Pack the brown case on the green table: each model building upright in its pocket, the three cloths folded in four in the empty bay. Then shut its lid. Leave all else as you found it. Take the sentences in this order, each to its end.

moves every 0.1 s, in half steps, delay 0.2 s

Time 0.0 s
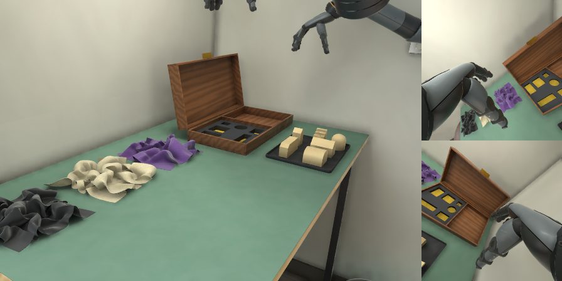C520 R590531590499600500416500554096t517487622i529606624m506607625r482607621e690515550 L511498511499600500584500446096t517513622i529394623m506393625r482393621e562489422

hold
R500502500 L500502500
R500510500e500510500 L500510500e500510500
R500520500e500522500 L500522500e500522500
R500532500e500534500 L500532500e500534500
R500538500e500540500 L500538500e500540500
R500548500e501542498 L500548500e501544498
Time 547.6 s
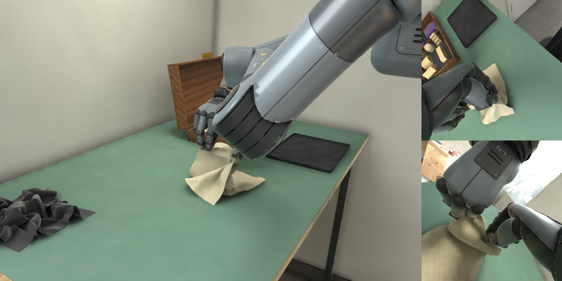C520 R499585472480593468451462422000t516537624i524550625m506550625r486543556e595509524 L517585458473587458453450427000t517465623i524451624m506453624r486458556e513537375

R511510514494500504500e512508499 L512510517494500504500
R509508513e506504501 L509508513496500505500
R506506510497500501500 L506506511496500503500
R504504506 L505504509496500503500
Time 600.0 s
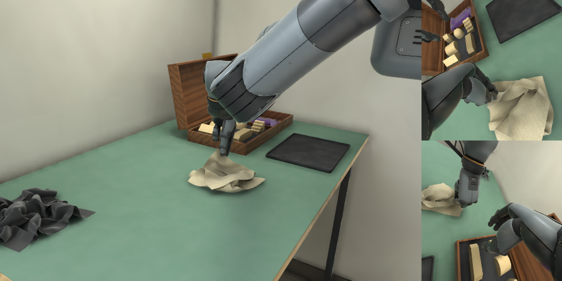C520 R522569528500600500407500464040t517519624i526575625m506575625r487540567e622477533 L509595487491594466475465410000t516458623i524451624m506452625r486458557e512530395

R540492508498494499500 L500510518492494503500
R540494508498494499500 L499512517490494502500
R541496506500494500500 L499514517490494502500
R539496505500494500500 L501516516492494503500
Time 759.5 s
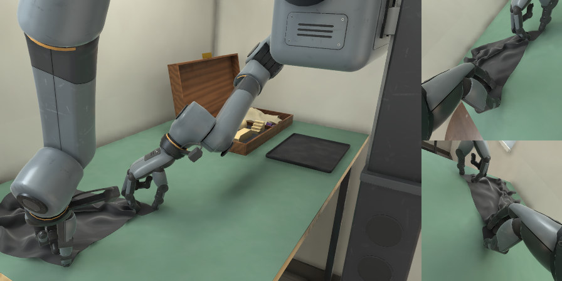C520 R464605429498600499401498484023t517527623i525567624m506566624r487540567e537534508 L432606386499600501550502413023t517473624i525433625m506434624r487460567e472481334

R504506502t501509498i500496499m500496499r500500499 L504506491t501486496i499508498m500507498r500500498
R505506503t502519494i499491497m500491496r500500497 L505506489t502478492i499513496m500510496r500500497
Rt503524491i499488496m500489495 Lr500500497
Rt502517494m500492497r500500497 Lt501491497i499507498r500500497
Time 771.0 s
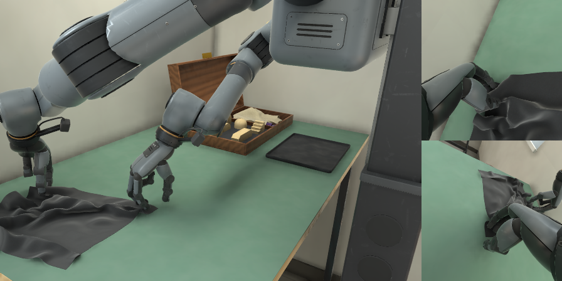C520 R469603431514599506409515462031t517523624i526571625m506570625r487541567e532527512 L399604442506598480530479407024t517474624i525433624m506433624r487460566e460517372

R500502500 L501502498
L501502498
R502502501 L501504498
R500504500
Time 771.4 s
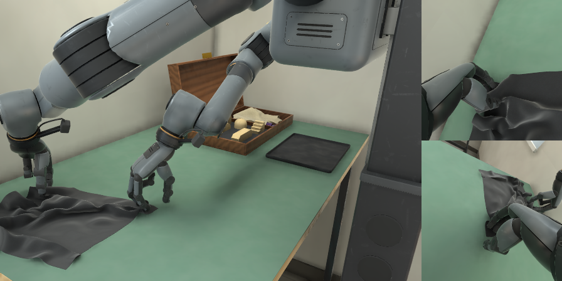C520 R470604431514599506409515462031t517523624i526571625m506570625r487541567e532527512 L399605442506598480530479407024t517474624i525433624m506433624r487460566e460518372

L500502500
R500502500 L500504500
R502502501 Lt500500499
R502504501 L501504498
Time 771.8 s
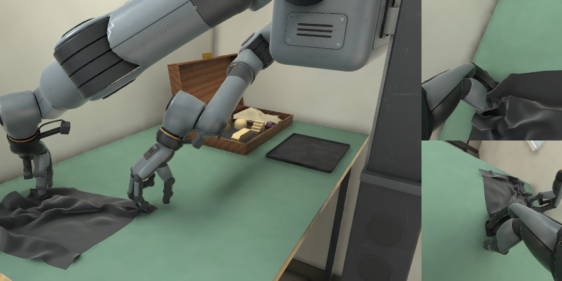C520 R469605431514599506409515462030t517523624i526570625m506570625r487541567e532528512 L399605442506598480530479407025t517474624i525433624m506433624r487460566e461518373

hold
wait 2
L501502503
R503502504 L502502505
R506502507 L504502511
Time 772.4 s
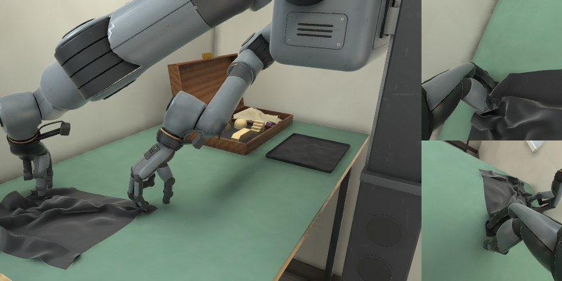C520 R469605431513599506409515462030t517523624i526570625m506570625r487541567e533528512 L399606442506598480530479407025t517474623i525433624m506433624r487460566e461518373

R507504508 L506502516i500498501
R508504511501500498500i500499500 L506502520
R511504514i500498500 L507502523t499500500
R511504519 L508504526t499500501i500496501
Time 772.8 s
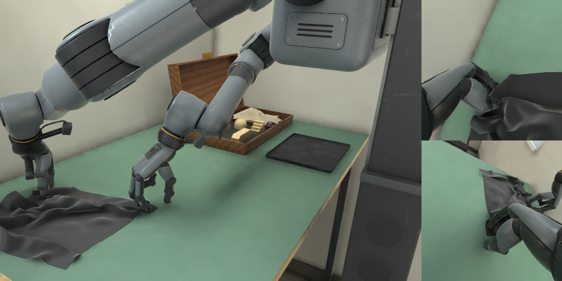C520 R470605432513599506409515462031t517523624i526572625m506570625r487541567e533528513 L400606444506598480530479407024t517474623i525434624m506433624r487460566e461518374

R513504519i500497500 L510504531
R515504520i500497499 L511504534t501500500
R515504520 L513504533i501494501
R515504520 L515502534
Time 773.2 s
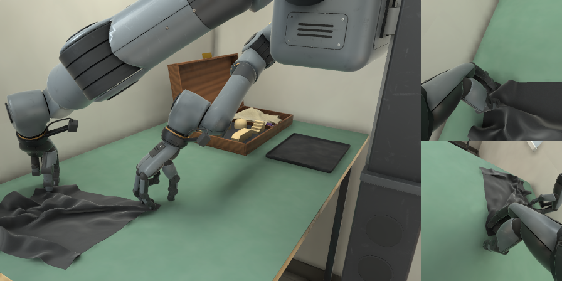C520 R472604434514599506409515462031t517523624i526571625m506570625r487541567e535528516 L401606449506598480530479407024t516475624i525435624m506433624r487460566e461519377

R513502519 L517502534i501493501
R513502519 L518504533i501493501
R513502519 L518504533
R513502519 L519504531i501493501
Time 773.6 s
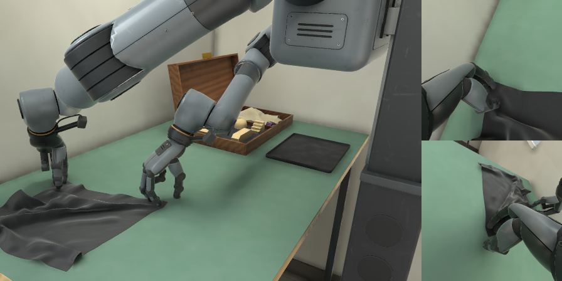C520 R475605438514599506409515462030t517523624i526569624m506570624r487541567e538527519 L404606456506598480530479407024t517474623i525434624m506433624r487460566e461520381

R513504519i500500501 L520504532
R513504519 L522504533i501493502
R514504522 L521504530
R516504523501500498500 L523504531
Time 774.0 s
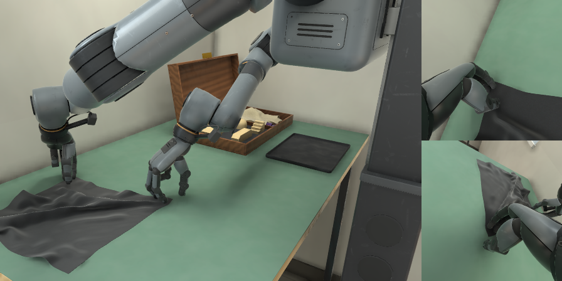C520 R478605442514599506409515462030t517523624i526570624m506570624r487541567e541527523 L408606463506598480530479407025t517474623i525433624m506433624r487460566e461522384

R514506522 L523504531
R514504522 L523504531i501493501
R514504522 L523504531
R515504520i500497499 L523504531
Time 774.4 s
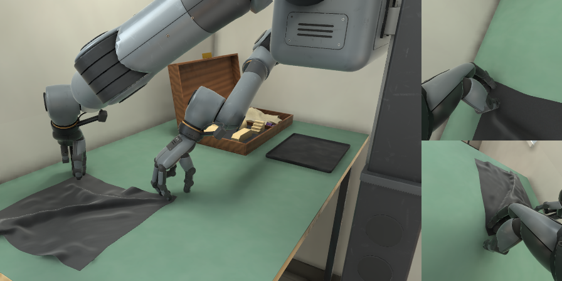C520 R481604446513599506409515462031t516523624i526571625m506570624r487541567e544526526 L412606469506598480530479407025t517474623i525433625m506433624r487460566e462523387

R515504520 L521504530
R515504520 L523504531
R513502519 L522504528
R513502519 L522504528
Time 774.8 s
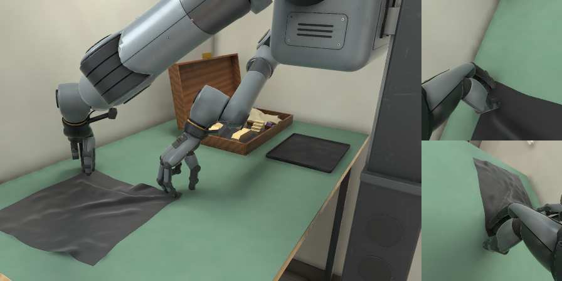C520 R484605450514599506409515462030t516523624i526569625m506570624r487541567e547525530 L417606475506598480530479407025t517474623i525432625m506433624r487460566e463524390

R513502519 L522504528
R512502517i500500499 L522504528i500495501
R510502516i500501500 L519504526
R509502513 L515504520i500496501
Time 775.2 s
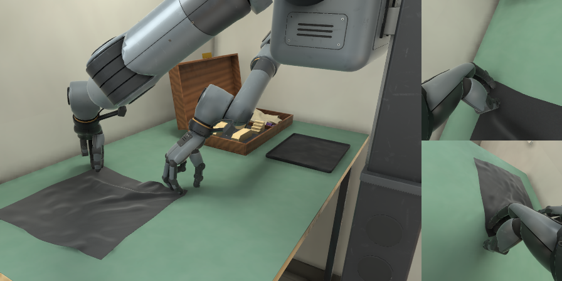C520 R486605454514599506409515462030t516523624i526569624m506570624r487541567e550524532 L421606481506598480530479407026t517474623i525431625m506433624r487460566e464525394

R508502511 L514504518
R506504510 L513504515
R505504509 L508504511
L506504507
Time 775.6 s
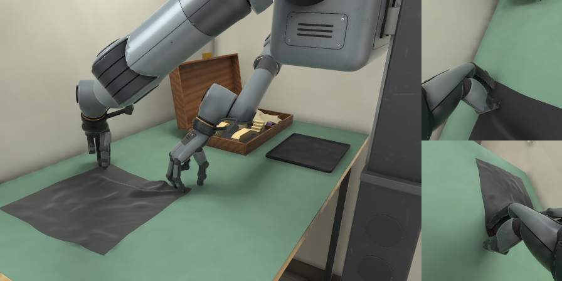C520 R488605456514599506409515462031t516523624i526570624m506570624r487541567e553524534 L424606486507598480530479407025t517474623i525432625m506433624r487460566e465526397

hold
Ri500498500
hold
hold
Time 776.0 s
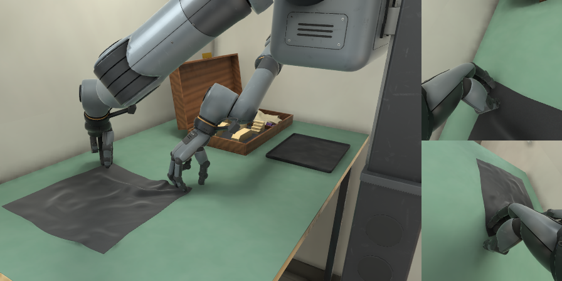C520 R489605457514599506409515462031t516523624i526571624m506570624r487541567e553523535 L425606487507598480530479407025t517474623i525432625m506433624r487460566e465526398

R501496503501502498500t500495500i500504501m500505500 L502496501500500500500t500506500i501489500m500494500
R501488503t500489500i501512501m500511500 L502486501502500501500t500511500i502482499m500488500
R499476502500504500500t500484500i502518500m500516500 L500474500t500516500i502477498m500484500
R498468499499506502500t500484499i501516499m500515500 L500466496502500501500t500517500i501485499m500482500
R496464498499508502500i501509499 L499462488504498502500i501494500m500488500
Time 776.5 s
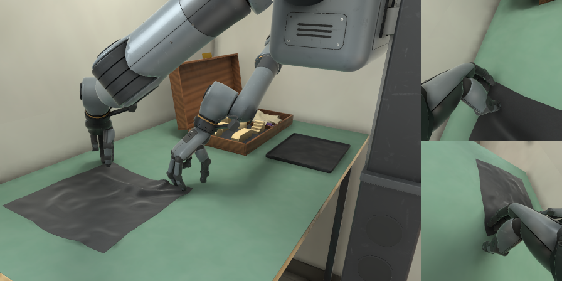C520 R489603458514599506409516463045t516517624i526578626m506578625r487541567e553523535 L426604488506598481530480407043t517481623i527419625m506425624r487460567e465526397

R496464500499508502500t500495500i500503500 L496460480505496503500i500501501
R491470505499514502500 L493466463504492502500
R488476507501518503500 L491472449504488502500t500501500
R486478507501520503500 L488474441504486502500
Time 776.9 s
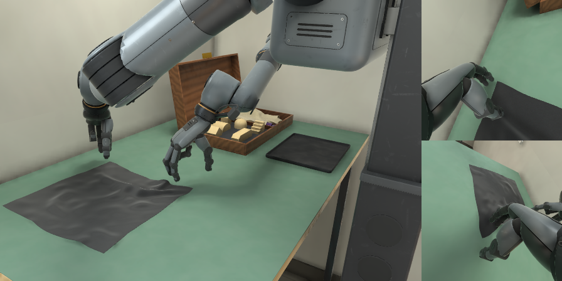C520 R488596458513599504406514469070t516504623i528590625m506590625r487541567e554521537 L425596485505599484532483407069t517496623i528409625m506410624r487460567e463525390

R483480508500520504500 L489476439504486502500
R484484510500520504500e499502497 L488476437504486502500
R486484511500520504500 L490478438504486502500
R484482510500520504500 L489478439504486502500
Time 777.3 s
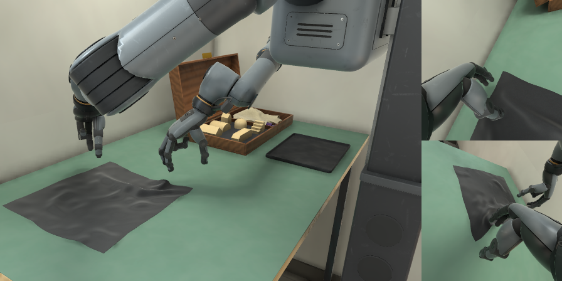C520 R485591460511599502402512483070t516504624i528590625m506590625r487541567e555522537 L423590472505599488542487410070t517496623i528410625m506410624r487460567e464524376

R483484508500522504500 L489476439504486502500
R481486507500520504500 L487476439504486502500
R478486509501520503500 L490478438504486500500
R475490510501520503500 L491484438504486500500e515476445
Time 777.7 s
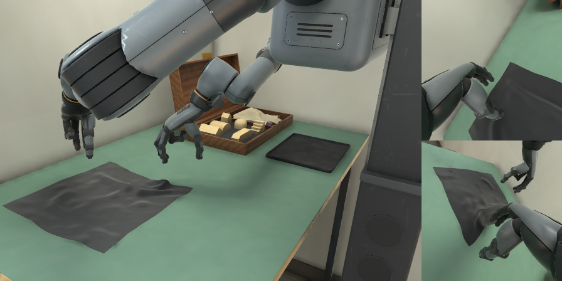C520 R481587462509600500400509499070t516504624i528590625m506590625r487541567e555524536 L420584458504600491552491415070t517496623i528410625m506410624r487460567e467521362

R471492511501520503500 L494490438502484501500
R466494511501520503500 L496496434501482503500
R464494510503522504500 L498500433501484503500
R466494511503522504500 L500504434502484501500
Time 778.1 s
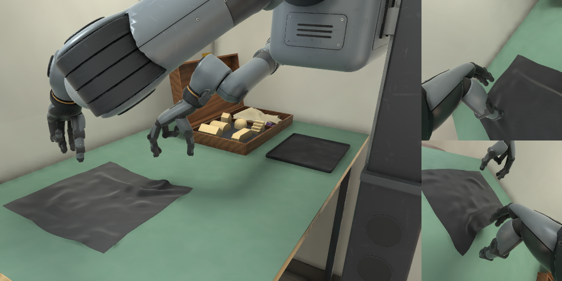C520 R475585464507600499401507514070t516504624i528590625m506590625r487541567e554526533 L418581445504600495561493421070t517496623i528410625m506410624r487460567e470517350

R466494511501520503500e478502485 L500504434502482501500
R466494511501520503500 L501506432501482503500
R466494511501520503500 L500506434501484503500
R469494510501520503500 L500504438502484501500
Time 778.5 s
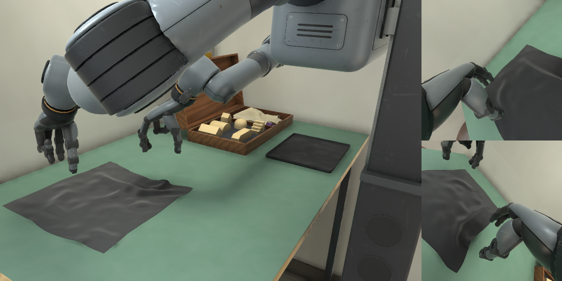C520 R467584466505600499405505530070t516504624i528590625m506590625r487541567e549527529 L418582430503600497571496430070t517496623i528410625m506410624r487460567e477513339

R472494509501518503500 L501504445502486501500
R477496507503514504500 L500504453502488501500
R480496506501512503500 L500504462500490500500
R487498505501508503500 L500502471499492502500
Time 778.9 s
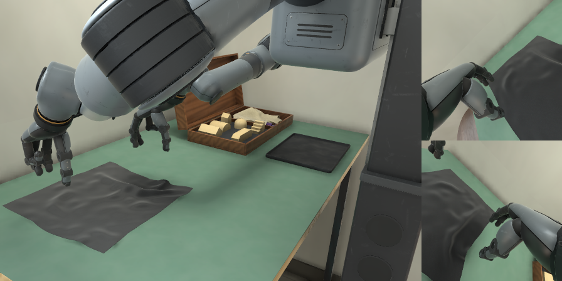C520 R461583468503600499410504544070t516504624i528590625m506590625r487541567e545529525 L419583417502600498578498438070t517496623i528410625m506410624r487460567e484509331

R489498504502506501500 L500502480499494502500
L502500490500498500500
hold
L500500500
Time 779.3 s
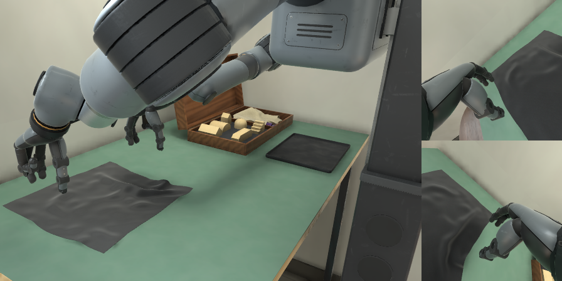C520 R458582469503600500413502549070t516504624i528590625m506590625r487541567e543529523 L419583411501600498582498442070t517496623i528410625m506410624r487460567e488507328

hold
R500502500t500501500i500498500m500497500 L500502500t500496500i500502500m500503500
R499508497t500503500i500496500m500495500 L499508502500498500500t500494500i500504500m500505500
R494516493497502501500m500495500 L498516504i500504500m500505500
R491526491497504501500t500504500i500496500m500495500 L496528505500496500500t500496500i500504500m500505500
R488534488500504500500t500503500i500496500e490506480 L495538506501494498500t500499500i500500499m500501500
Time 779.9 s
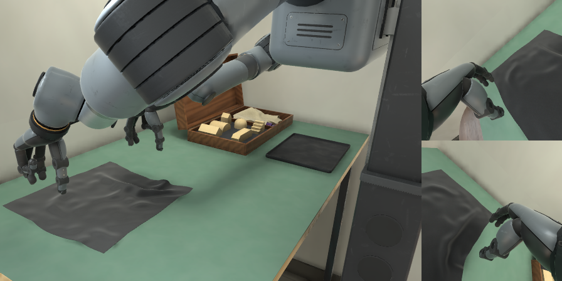C520 R458583469503600500413502549067t516504624i527588625m506587625r487541567e543529522 L418584411501600499582498443065t517493623i527412625m506413624r487460567e488507328

R489540486500504500500t500503500e487506476 L494542508501494498500t500493500i500503500m500503500r500500499
R488538488499504502500t501500500i500501500e491508478 L494540508498496499500t500499500m500501500r500500501
R492540489499504502500t501505500i500498500m500497500r500500499 L497540505t500496500i500504500m500503500r500500499
R494540495t500501500i500499500m500500501 L498540504500498500500t500502500i500501500m500500501r500500501
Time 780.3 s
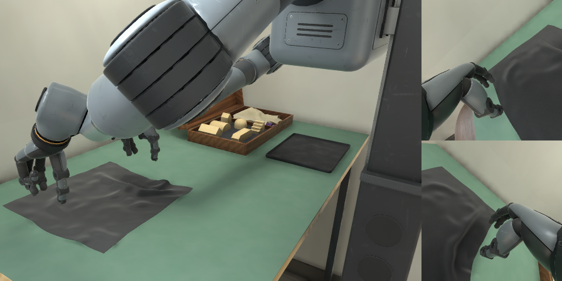C520 R455590466503600499414503551058t516508624i527584625m506583625r487541567e541531518 L417591413502600499584498446057t517489623i527415624m506416624r487460566e488514332

R497540496t500503500m500499500 L499540502m500499500
R499540497t499500500m500501500 L499538502m500499500
R502534501 L502532501
R501524503m500501500r500500501 L502524501
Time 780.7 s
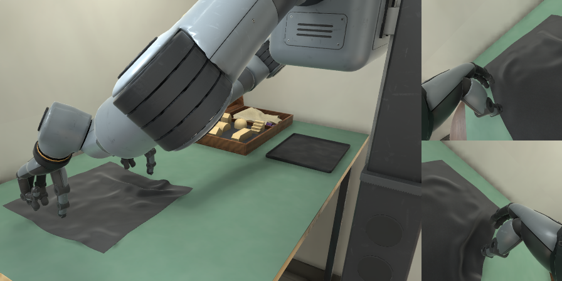C520 R454599464502600498415503553055t517511624i527583625m506582625r487541566e540533514 L417600413503600498585497447054t517488623i527417625m506418625r487460567e489520335

L500512500
R500502500
hold
hold
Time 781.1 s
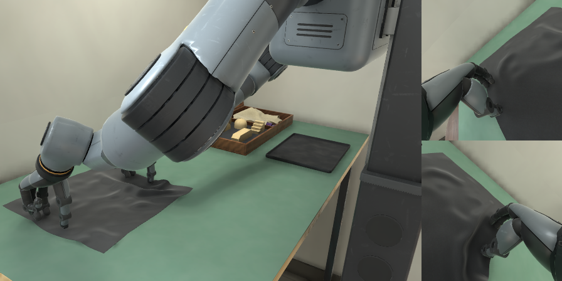C520 R454604465502600498415503553055t516511624i527583625m506582625r487541567e541535512 L417606414503600498585497447055t517489623i527417625m506417625r487460567e490523337

R500500500
R500502500 L502502501
R501504498 L502504501
L500504500
R500504500 L500504500
L500504500
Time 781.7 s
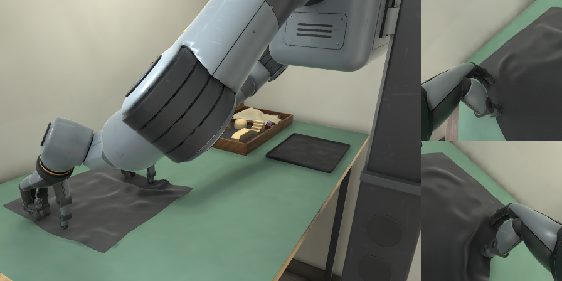C520 R454605464502600498415502553055t516511624i527583625m506582625r487541567e541535511 L417606414503600498585497447055t517489623i527417625m506417625r487460567e490524338

R502504501 L501504498
R502504501
L501504498
R500506500
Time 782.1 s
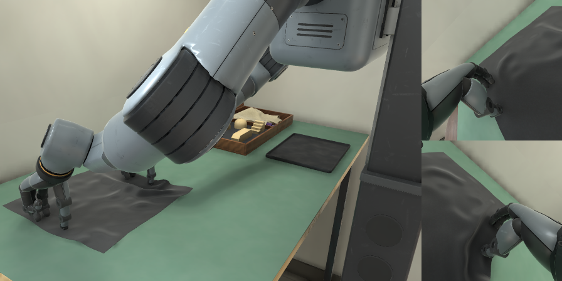C520 R454606464502600498415502553055t516511624i527583625m506582625r487541567e541535511 L417606414502600499585497447055t517489623i527417625m506418624r487460567e490524338

hold
R502504501 L500506500
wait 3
Rt500505500i500495500m500494500 L504504497t500494500i499506500m500505500
R503504499t500510500i499489500m500489500 L504504495t500488500i499511500m500511500
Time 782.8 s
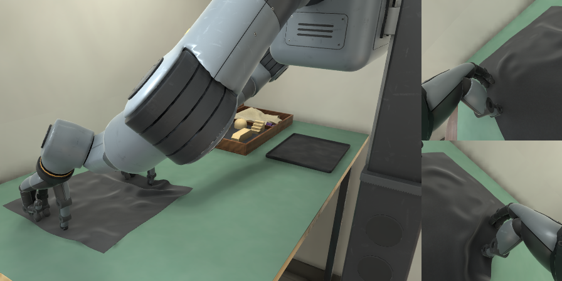C520 R454606464501600499415502553055t516511624i527583625m506583625r487541567e541535511 L417607414502600499585498447055t517489623i527418625m506418624r487460567e490524338

R506504496t500511500i499488500m500488500 L506504496t500488500i499512500m500512500
R509504495t500511500i499488500m500488500 L507504494t500489500i499512500m500512500
R509504495t500511500i499487500 L508504493t500491500i499511500m500511500
R509504495t500505500i499492499m500495500 L508506493t500493498i499506499m500504499r500500499
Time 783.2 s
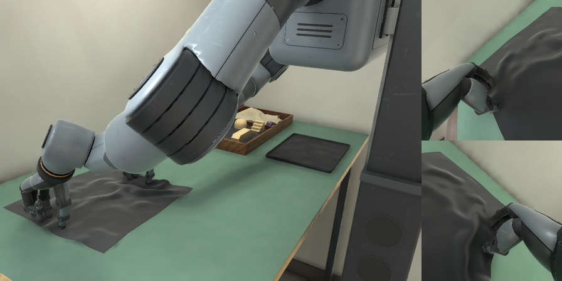C520 R454606464501600499415502553037t516520624i526576625m506572625r487541567e541535511 L417607413502600499585498447035t517478624i526426625m506427624r487460567e491524338

R509504495t500504500i499492499m500496500 L507506494t502481495i499512497m500509497r500500497
R509504495t501504498i499493498m500497499r500500499 L507504494t503474490i499516495m500512495
R509504495t502514496i499489498m500493498r500500497 L507502494t502478492r500500497
R509504495t502521493i499486496m500490496 L506500496t501488496i499509498m500507498r500500497
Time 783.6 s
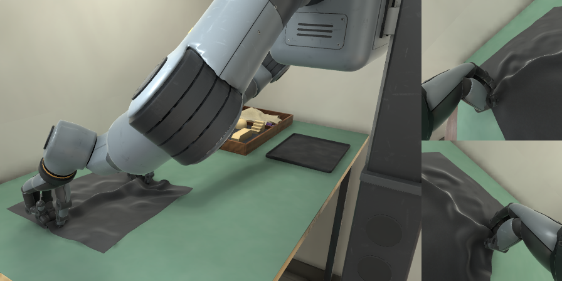C520 R455606463501600499415502553022t516528624i525567625m506565625r487541567e542536511 L418607412502600499585498447010t518463621i525436624m506438623r487460565e492524337

R506502496t501515495i499490497m500493497r500500497 L506502496t500495499i500506499m500503500r500500497
R506502496t500505499i500496499m500497499r500500497 L505504498t500499500i500505499m500501501r500500497
R506502496t500499501i500498500m500501501r500500497 L506506496t499502501i500504499m500501501r500500497
R506502496t500496502i500499501m500502502r500500497 L509506495t499504502i500503500m500500501
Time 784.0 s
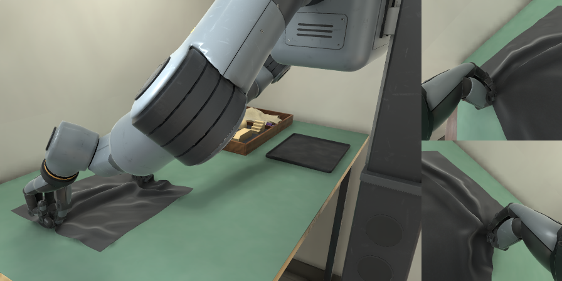C520 R457606463502600498415502553000t518543620i524557623m506556621r487541564e542536511 L420607412502600499585497447000t518455619i525441623m506444622r487460562e493524336

Rt500495502r500500497 Lt499506502i500502500m500499501r500499497
R504504497t499495502i500499500 Lt499506502m500498501r500499498
Rt499490503i501507501m500506502r500500506 Lt500505502i500501500r500499500
R500500500500500500500t499492502i501508501r500499506 L500500500500500500500t500509503i501494501m500494502r500501509
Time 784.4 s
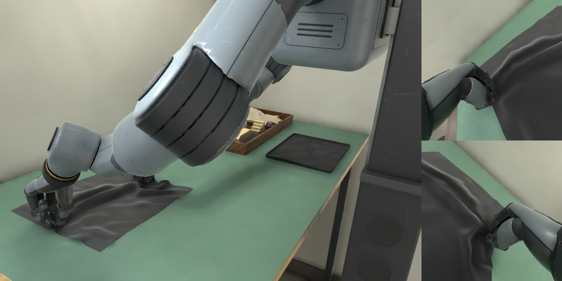C520 R457606462501600498415502553003t518539622i524558624m506558623r487541560e543536511 L420607411502600499585498447001t517460621i525441624m506443623r487459558e493524335

Ri501508501r500500506 Lt500508502i501493501m500494501
Rt500497500i501506500 Lt499507501i501493501
Rt500499500i500505500 Lt499505500
Lt500504500i500496500
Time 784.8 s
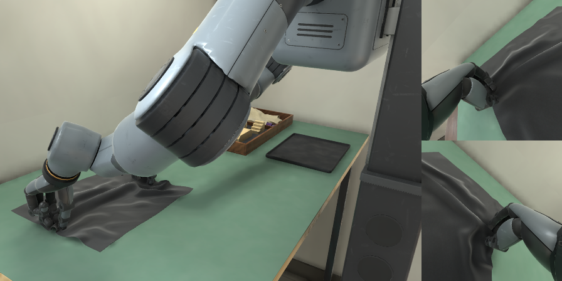C520 R458606462501600498415502553016t517531624i525564625m506563625r487540566e543536511 L420607411502600499585498447014t517468624i525437624m506438624r487460566e493524335

Ri500501501 Lt500501500
Ri500498501m500501500 Lt500499500i500497501
Rt500501500i500501500m500499500
R500502500t500506500i500495500m500495500 L500502500i500499501
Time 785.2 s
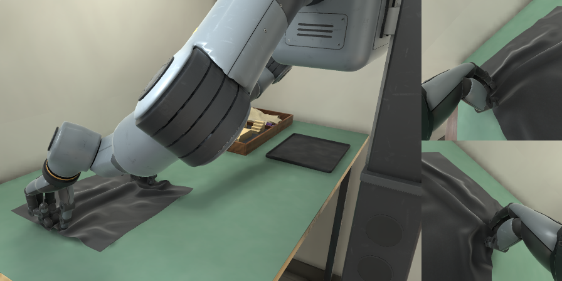C520 R457606462501600498415502553018t517530624i525566625m506563625r487540566e543536511 L420607411502600499585498447019t517471623i525435624m506437624r487460567e493524335

R503502499i499493500 L503504499
R504502495t500505500i499494500m500495500 L504502497
R507504494t500505500i499492499m500495500 L506502496
R507504494t500505500i499492499m500495500 L506504496i500501500
R508502497t500505500i499492499m500494500 L506504496
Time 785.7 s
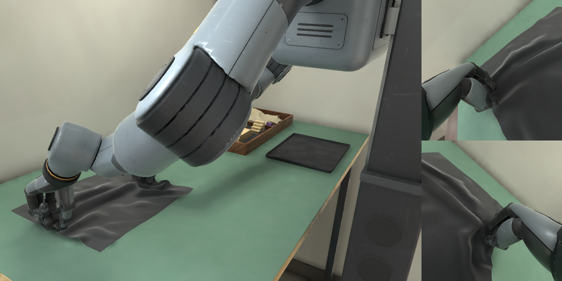C520 R458605462501600499415501553009t517535624i525562626m506559625r487540566e543536511 L421607411502600499585498447018t517470623i525434625m506436624r487460567e494523335

R506502496t500505500i499493500m500494500 L506504496
Rt500505500i499493500m500494500 Li500504499
R503504499t500507499i499492498m500494499 L504502497
Rt501510497m500494497 Li500504499
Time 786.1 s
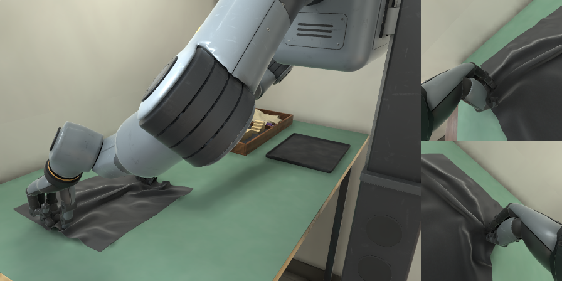C520 R459605461501600499415501553000t517540624i524556626m506553625r487540566e544537511 L422607411502600499585498447019t517470623i525433625m506436624r487460567e495523334

R503504499t503523492i499488496m500488494r500500498 L501502498
Rt504534486i499483493m500484491r500500497 L500502500i500503500
Rt505536484i499482492m500483490
Rr500500497 L500504500
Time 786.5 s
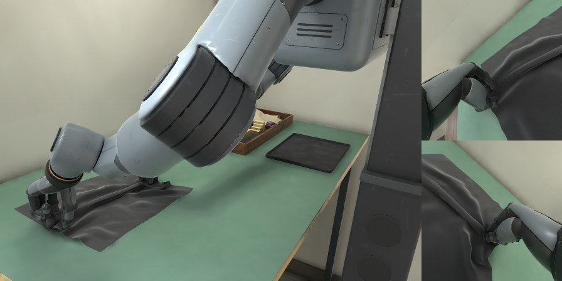C520 R459605461501600499415501553000t516539625i524552625m506551626r487540566e544537511 L422607410502600499585498447017t517470623i525436624m506436624r487460567e495523334

Rr500500497
L501504498
R500502500r500500497
Li500500499
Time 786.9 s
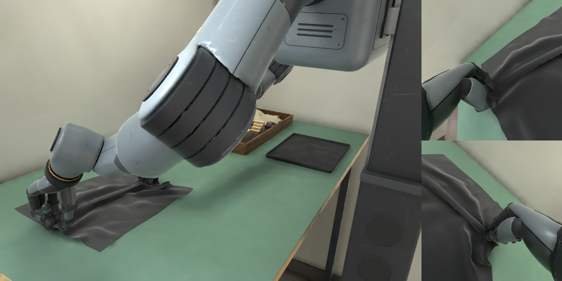C520 R459605461501600499415502553000t516541625i524553626m506551626r487541562e544537511 L422607410502600499585498447017t517470623i525437625m506436624r487460567e495523334

Rr500501497
R500498500 L501500498
R502490501r500501498 L501492498
R501480503r500501498 L501480498
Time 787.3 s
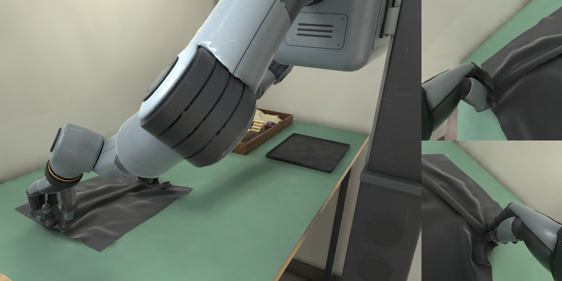C520 R459605461501600498415502553000t516541625i524553626m506551626r487541558e544537511 L422607410502600499585498447017t517470623i525437624m506436624r487460567e495523334

R502474501 L498472499i500499501
R501470503r500501499 L498470499
R499470502 L500468500
R499470502 L498468499
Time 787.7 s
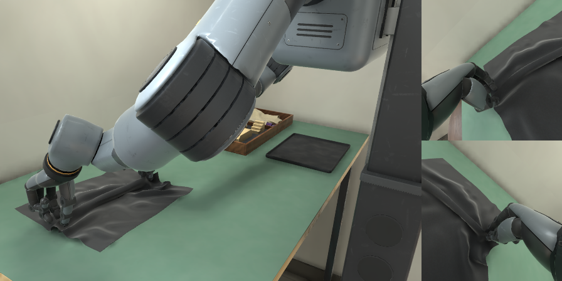C520 R459601461501600498415502553000t516541625i524553626m506551626r486542556e544536513 L422603410502600499585498447017t517470623i525437624m506436624r487460567e494521333

R502468501 L498470499
R502472501 L501474498
R499480502 L501478498
R499486502e495492506 L500486500
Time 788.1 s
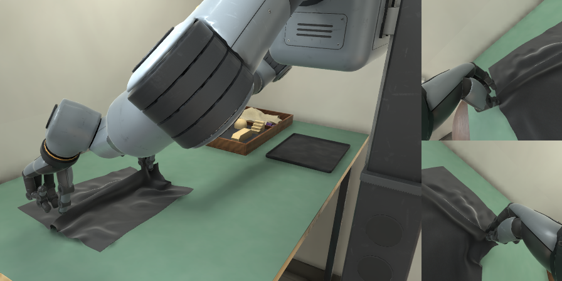C520 R460594462501600498415502553000t516541625i524553626m506551626r486543556e544535514 L422596410502600499585498447017t517470623i525436625m506436624r487460567e493517330

hold
hold
L500500500
hold
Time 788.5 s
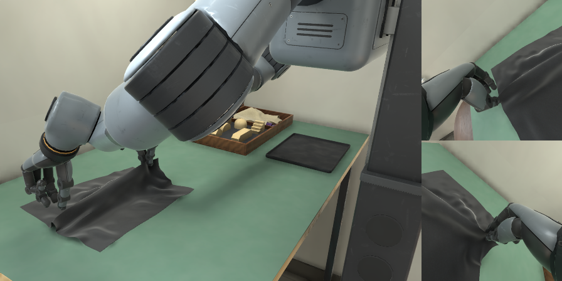C520 R459592462501600499415502553000t516541625i524553626m506551626r486543556e544534516 L422594410502600499585498447017t517470623i525436625m506436624r487460567e493515329

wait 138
Lt500502500i500498500m500498500
Lt500508500i501492500m500493500
Lt500512500i501488500m500488500
hold
hold
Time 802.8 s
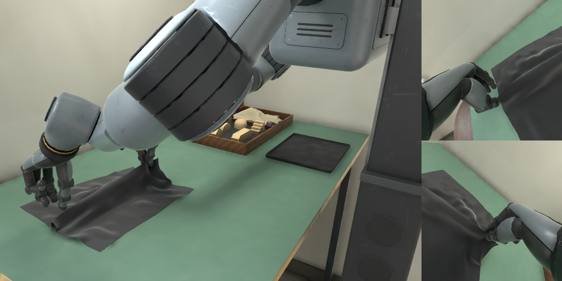C520 R459592462501600498415502553000t516541625i524553626m506551626r486543556e544534516 L422593410502600499585498447026t517474623i525432625m506432624r487460567e493515329

hold
hold
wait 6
L500502504
L498506508
